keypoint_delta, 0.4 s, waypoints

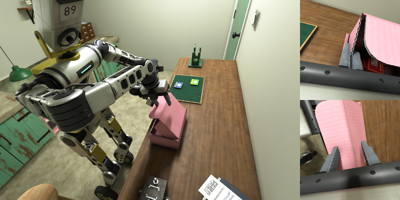R 17 453 529, 32 94 12, 91 -27 -31, 51. L 60 544 625, 89 36 -30, -31 -2 -95, 2. Camera 639, -6 63 78, 100 9 0

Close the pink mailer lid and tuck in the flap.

R514525496495502501503500497 L501497498501505507498505499
